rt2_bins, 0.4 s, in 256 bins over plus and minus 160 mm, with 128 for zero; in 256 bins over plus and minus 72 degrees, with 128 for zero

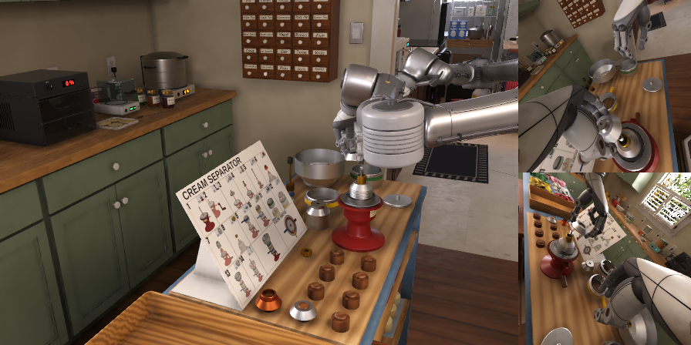R 522 -189 267, 0 0 -100, 76 65 0, 30, tips 15 28 134, 26 74 135, 7 74 136, -11 43 71. L 558 56 264, -17 3 -98, -63 77 14, 52, tips 13 -17 134, 26 -85 136, 7 -85 135, -11 -47 60. Base. Camera 267 1254 679, 41 -84 -35, -90 -43 -2

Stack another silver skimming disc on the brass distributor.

0 128 128 128 128 128 128 181 128 128 128 128 128 128 128 128 128 128 128 128 121 130 122 129 130 128 163 128 128 128 128 128 128 128 128 128 128 128 128 128 128 128
